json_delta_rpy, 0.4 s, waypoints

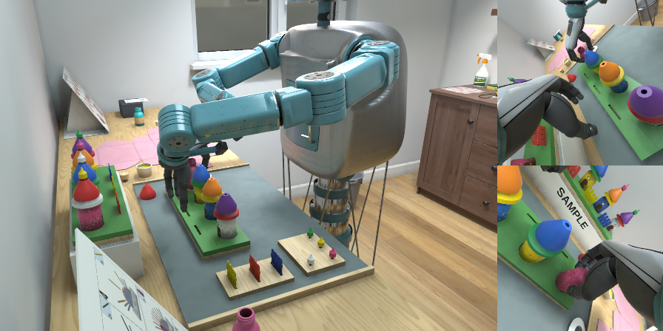R 492 -4 81, 2 -19 -98, 100 -1 2, 36, tips 13 20 124, 21 70 125, 4 72 125. L 587 228 125, 0 0 -100, 0 100 0, 60, tips 16 -9 125, 21 -84 126, 4 -84 126. Base. Camera 753 1012 520, -37 -85 -37, -92 40 -1

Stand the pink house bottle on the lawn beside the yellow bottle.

{"right": {"position": {"x": -0.1, "y": 0.5, "z": -6.3}, "grip": 0.23, "thumb": {"thumb_x": 3.6, "thumb_y": 25.9, "thumb_z": -7.0}, "index": {"index_x": -0.8, "index_y": -17.1, "index_z": -4.9}, "middle": {"middle_x": 0.2, "middle_y": -8.9, "middle_z": -2.8}}, "left": {"position": {"x": -0.1, "y": -0.1, "z": -0.1}, "thumb": {"thumb_x": 0.1, "thumb_y": 0.3, "thumb_z": 0.0}, "index": {"index_x": 0.0, "index_y": -0.2, "index_z": 0.0}, "middle": {"middle_x": -0.1, "middle_y": 0.6, "middle_z": 0.0}}, "base": {"forward": -0.6, "left": -0.3, "turn_left": 0.0}}
